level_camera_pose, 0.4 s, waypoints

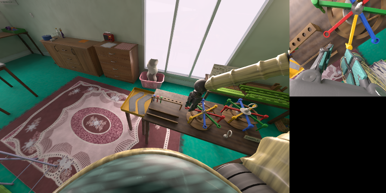R 373 639 494, 2 100 3, 27 2 -96, 38. Base. Head -8 46. Camera 871, 0 72 69, 100 0 0
R593660374502600503527502404038 B500500500 E500500

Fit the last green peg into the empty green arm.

R595657402507594533556524421038 E501500
